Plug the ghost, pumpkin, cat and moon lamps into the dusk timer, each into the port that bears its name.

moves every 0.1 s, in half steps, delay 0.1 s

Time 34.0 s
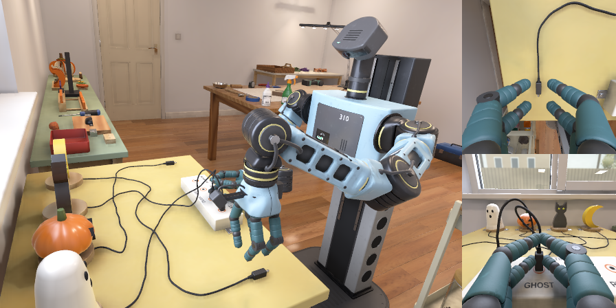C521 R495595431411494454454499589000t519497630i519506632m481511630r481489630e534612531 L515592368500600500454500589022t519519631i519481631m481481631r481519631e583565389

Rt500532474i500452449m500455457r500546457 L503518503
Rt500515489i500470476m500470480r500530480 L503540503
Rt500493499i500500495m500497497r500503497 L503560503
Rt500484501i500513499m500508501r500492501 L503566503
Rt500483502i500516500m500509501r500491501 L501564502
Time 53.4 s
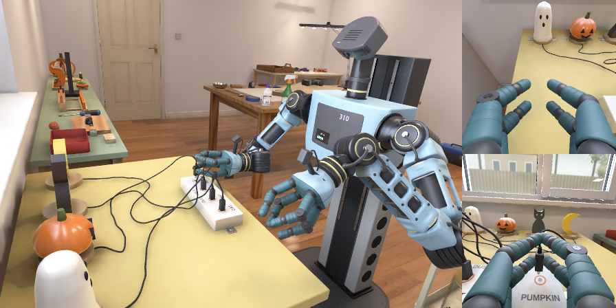C521 R481590457412490454454494589000t519499630i519507633m481511630r481489630e533613556 L525582373427557462454500589022t518519631i519481631m481481631r481519631e625597386

L499498502
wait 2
R501504504 L501498502
R498508506
R498512508
R498512506
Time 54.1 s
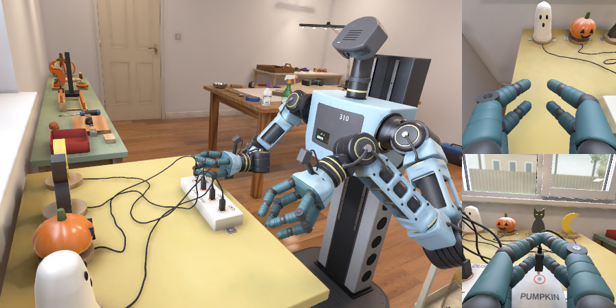C521 R481590457412490454454494589000t519499630i519507633m481511630r481489630e534613557 L525582373427557462454500589022t518519631i519481631m481481631r481519631e625597386

R501512504
R501512502e513508498
R502512501e520512498
R500512500e522514496
R500516500
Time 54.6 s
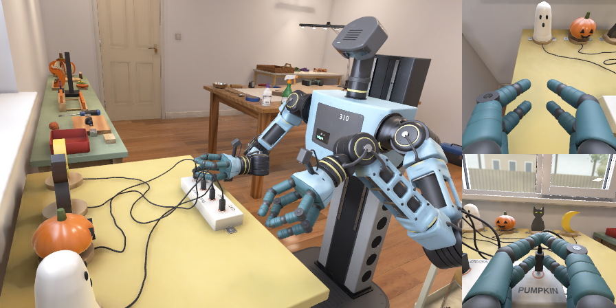C521 R481593458412490454454494589000t519499630i519507633m481511630r481489630e536614558 L525582373427557462454500589022t518519631i519481631m481481631r481519631e625597386

R498520499
R498522501
R498524501
R498526501
R498526501e515510498
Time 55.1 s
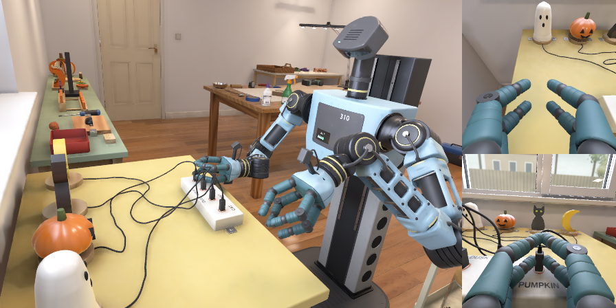C521 R481595458412490454454494589000t519499630i519507633m481511630r481490630e538616557 L525582373427557462454500589022t518519631i519481631m481481631r481519631e625597386

Re515510498
hold
hold
R496522499
hold
hold
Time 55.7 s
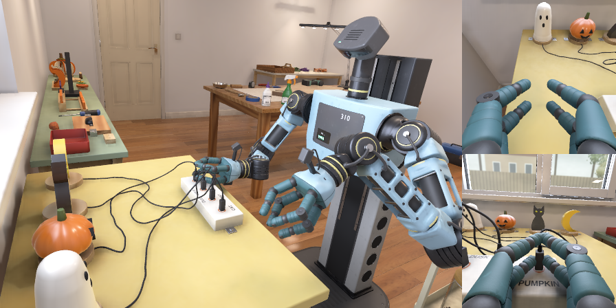C521 R481596458412489454454494589000t519499630i519507633m481511630r481490630e539617557 L526582374427557462454500589022t518519631i519481631m481481631r481519631e625597386

R498516499
R498510501
R498502501
R499496502
hold
hold
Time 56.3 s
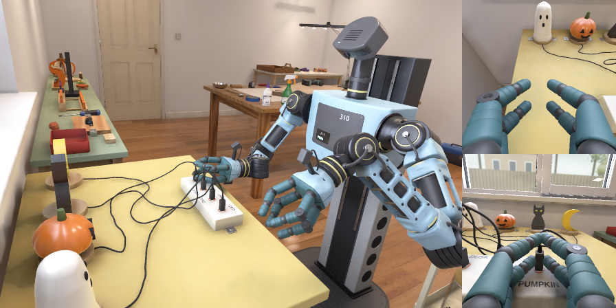C521 R481595458412490454454494589000t519499630i519507633m481511630r481489630e539617557 L525582373427557462454500589022t518519631i519481631m481481631r481519631e625597386

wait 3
Rt500532472i500452449m500455458r500545458
Rt500515488i500469476m500470481r500529481
Rt500491499i500499495m500497498r500503498
Rt500482501i500512499m500508501r500492501
R500498500i500512500m500509501r500491501
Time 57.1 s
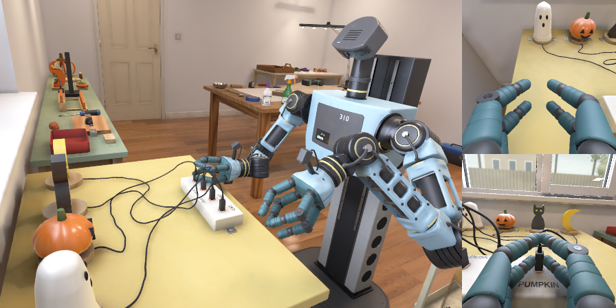C521 R481595458412491454454494589000t519496630i519507631m481512630r481488630e539617557 L525582373427557462454500589022t518519631i519481631m481481631r481519631e625597386

Rm500508501r500491501
Rm500504500r500496500
Rm500501500r500499500
R510496507m500499500r500501500
R526492516
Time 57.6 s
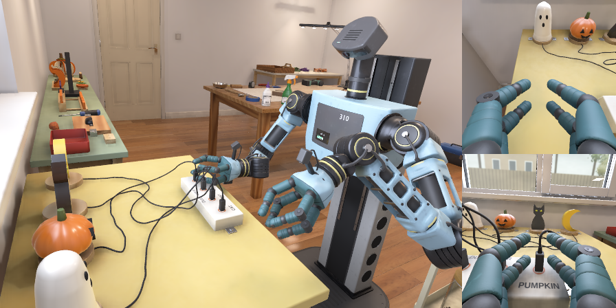C521 R481595457412490454454494589021t519481631i519518631m481520631r481480631e539617557 L525582373427557462454500589022t518519631i519481631m481481631r481519631e625597386

R546478527
R559458533e513502521
R565440535e507500517
R565430535
R559430533
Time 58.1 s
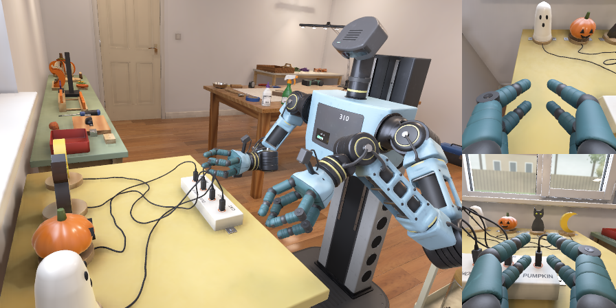C521 R488591462412491454454494589022t519481631i519519631m481519631r481481631e542617561 L525582373427557462454500589022t518519631i519481631m481481631r481519631e625597386

R550438528
R538454520
hold
R508488507
hold
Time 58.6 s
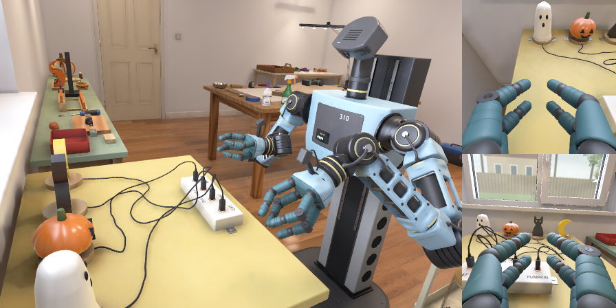C521 R500578467412491454454494589022t519481631i519519631m481519631r481481631e543618560 L525582373427557462454500589022t518519631i519481631m481481631r481519631e625597386

R501498502
hold
hold
hold
hold
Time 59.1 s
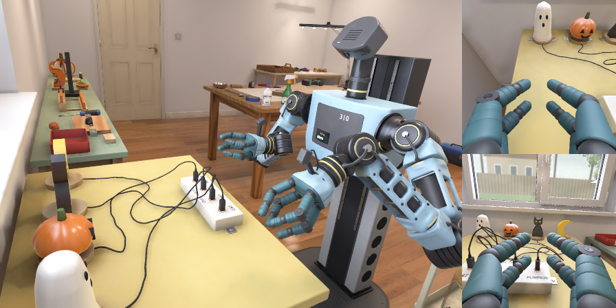C521 R500577467412490454454494589022t519481631i519519631m481519631r481481631e543618560 L525582373427557462454500589022t518519631i519481631m481481631r481519631e625597386

hold
hold
hold
hold
hold
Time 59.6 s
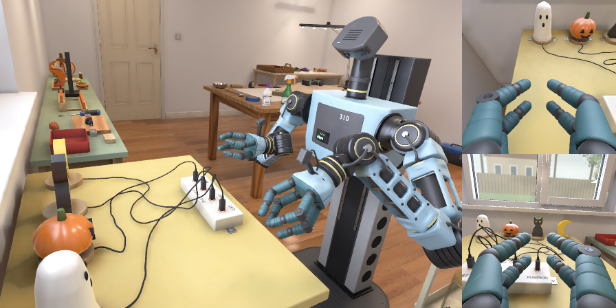C521 R500578467412490454454494589022t519481631i519519631m481519631r481481631e543618560 L525582373427557462454500589022t518519631i519481631m481481631r481519631e625597386

done
